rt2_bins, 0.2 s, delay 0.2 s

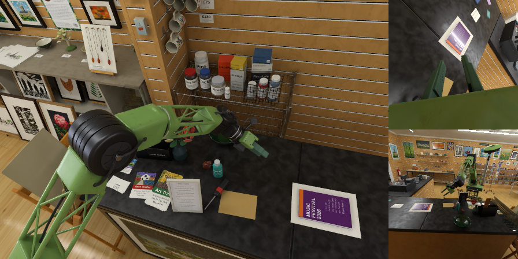R 1079 -192 231, 31 -68 -67, -19 -73 66, 36. Camera 537 -459 1077, 41 52 -75, 69 -71 -11

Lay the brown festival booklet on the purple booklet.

0 121 171 139 149 120 107 167
